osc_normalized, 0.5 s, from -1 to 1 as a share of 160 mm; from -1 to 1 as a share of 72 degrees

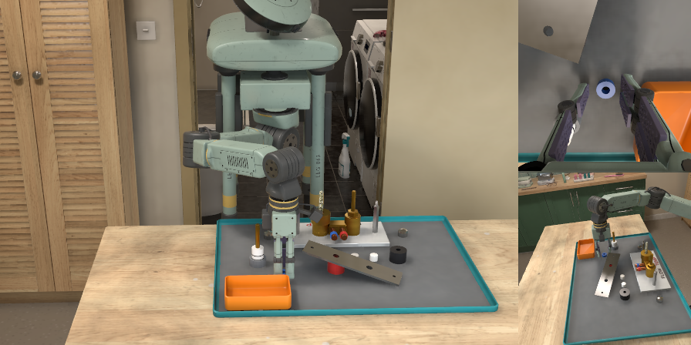R 813 -10 32, 0 1 -100, 100 -1 0, 42. Base. Camera 2307 -104 879, -92 2 -38, 3 100 0

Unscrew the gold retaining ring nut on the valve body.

[-0.304, 0.163, 0.391, 0.001, -0.003, -0.590, -0.04, 0.000, 0.000, 0.000]
